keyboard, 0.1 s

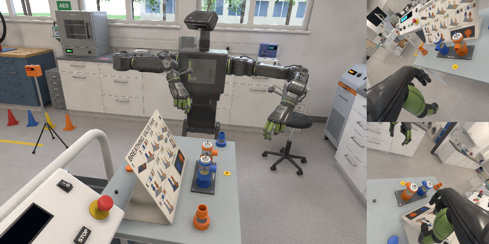R 6 435 1044, -1 100 -1, 49 -1 -87, 31, tips 16 15 108, 16 79 112, 6 43 74, -10 40 66, -21 39 60. L 402 486 924, 0 100 0, 74 -1 67, 52, tips 15 -13 124, 24 -80 126, 6 -80 125, -10 -40 66, -22 -40 59. Base. Camera 692, 1 43 90, 100 -3 0

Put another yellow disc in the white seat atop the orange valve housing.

R> a18 w15 x5 thumb 0 0 2 index 0 -3 -3
